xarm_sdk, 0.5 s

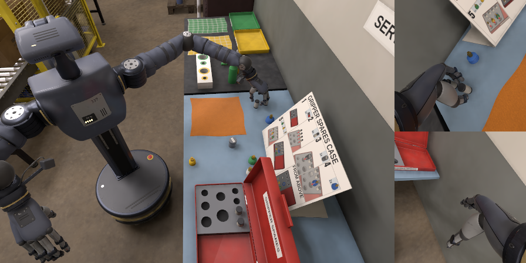R 514 -250 239, 0 0 -100, 100 0 0, 96, tips 15 -12 123, 21 106 124, 4 106 125, -13 107 122, -28 104 102. L 379 739 47, 0 0 -100, -90 -44 0, 34, tips 15 -22 125, 24 -71 125, 6 -71 125, -10 -40 66, -22 -39 60. Base. Camera 897 -18 880, -52 35 -78, 60 80 -4
right.set_servo_cartesian([514.5, -249.6, 239.2, -180.0, 0.0, 90.0])
right.set_gripper_position(850)
right.move_thumb(14.9, -12.0, 123.1)
right.move_index(21.1, 105.6, 124.2)
right.move_middle(3.9, 106.3, 125.3)
right.move_ring(-12.5, 106.7, 121.6)
right.move_little(-28.1, 104.4, 102.2)
left.set_servo_cartesian([379.1, 739.1, 47.3, -179.9, -0.1, -64.1])
left.set_gripper_position(304)
left.move_thumb(15.4, -22.1, 124.5)
left.move_index(24.0, -71.4, 125.2)
left.move_middle(6.4, -71.5, 125.4)
left.move_ring(-9.7, -40.2, 66.0)
left.move_little(-21.7, -39.1, 59.6)
base.move(0.0, 0.0, 0.0)

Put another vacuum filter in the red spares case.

right.set_servo_cartesian([514.6, -250.1, 238.9, -180.0, 0.0, 90.0])
left.set_servo_cartesian([379.0, 738.1, 46.9, -179.9, -0.1, -64.2])
left.set_gripper_position(221)
left.move_thumb(15.4, -27.1, 124.5)
left.move_index(24.0, -67.4, 125.2)
left.move_middle(6.4, -66.5, 125.4)
left.move_ring(-9.8, -40.2, 65.7)
left.move_little(-21.5, -39.1, 59.7)
